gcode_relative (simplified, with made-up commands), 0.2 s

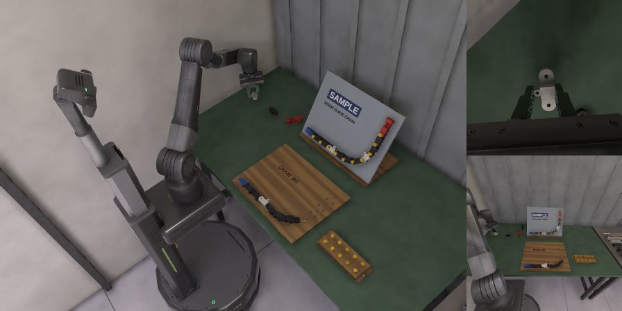R 617 243 48, 0 0 -100, 85 -53 0, 31. Base. Camera -204 -1047 1393, 29 59 -76, 80 -59 -15

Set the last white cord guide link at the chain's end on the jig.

G91 G1 X-9.8 Y-21.3 Z17.3 A0.0 B0.0 C-1.7 S21.9
